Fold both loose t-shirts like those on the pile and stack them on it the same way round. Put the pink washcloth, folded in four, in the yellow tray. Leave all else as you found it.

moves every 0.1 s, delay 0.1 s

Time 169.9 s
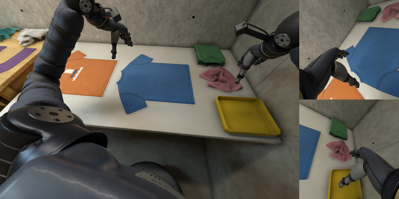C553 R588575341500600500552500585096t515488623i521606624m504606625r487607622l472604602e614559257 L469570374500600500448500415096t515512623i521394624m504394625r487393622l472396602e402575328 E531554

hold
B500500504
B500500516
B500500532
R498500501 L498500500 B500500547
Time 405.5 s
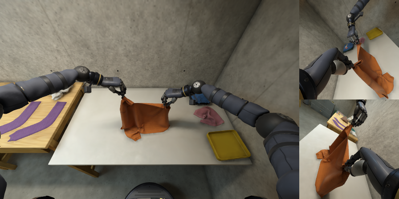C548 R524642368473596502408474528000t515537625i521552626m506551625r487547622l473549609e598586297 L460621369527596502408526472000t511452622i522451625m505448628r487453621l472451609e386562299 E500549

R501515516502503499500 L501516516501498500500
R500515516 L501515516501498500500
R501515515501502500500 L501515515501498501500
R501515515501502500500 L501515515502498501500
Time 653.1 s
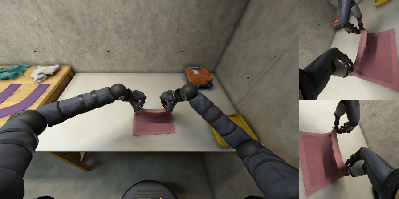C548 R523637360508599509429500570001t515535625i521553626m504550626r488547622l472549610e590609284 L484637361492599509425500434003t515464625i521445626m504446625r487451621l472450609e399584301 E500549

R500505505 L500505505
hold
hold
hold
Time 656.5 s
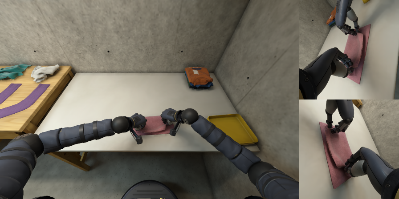C548 R525657343505599511426497567010t515532625i521557627m503557626r487555623l471556610e596616266 L485657335494599511430504429013t515468625i521440626m504440626r487446622l471444610e395599287 E500549

Rm501513499r501520498 Li500485499m500484499r501480499
Rt500493500i499506499m500510499l501510499 Lr502491498l502490499
Rl502506499 Ll501495499
Ri500501500
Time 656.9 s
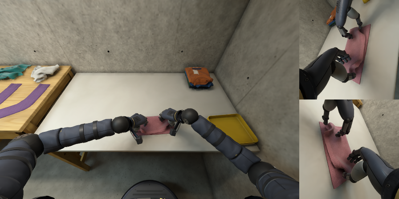C548 R525657343505599511426497567048t515514624i521578626m504576625r487580622l471579610e596616266 L485657335494599511430504429049t515485625i521421625m504421625r487421622l472420610e395599287 E500549

Rm500502500
Rl500501500
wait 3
L500499500
R501499500
hold
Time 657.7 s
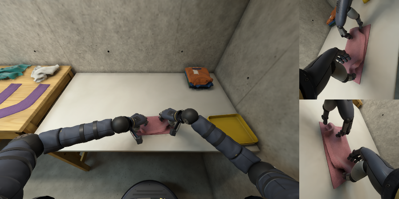C548 R525657343505599511426497567051t515514625i521579625m504579625r488580622l472582609e596616266 L485657335494599511430504429050t515486625i521421625m504420625r488420621l472418609e395599287 E500549

hold
hold
R500499500 L499499500
hold
R501499500
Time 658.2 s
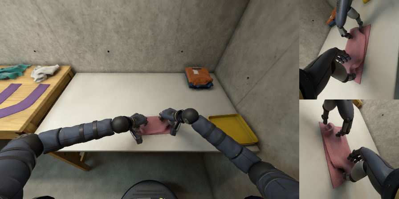C548 R525657343505599511426497567051t515514625i521579625m504579625r488580622l472582609e596616266 L485657335494599511430504429050t515486625i521421625m504420625r488420621l472418609e395599287 E500549

R501499500 L500499500
L500498500
R500499500 L499498500
R501497499501499500500 L498497500
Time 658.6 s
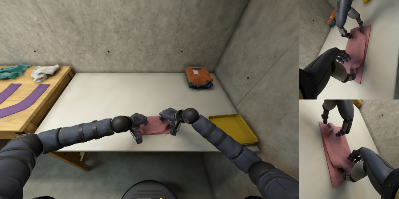C548 R525656343505599511426497567051t515514625i521579625m504579625r488580622l472582609e597615266 L485656335494599511430504429050t515486625i521421625m504420625r488420621l472418609e395598287 E500549

R501495499501497500500 L495495499
R501492500500495500500 L492490498
R502487500500493500500 L488486497
R502483500500491500500 L483482497
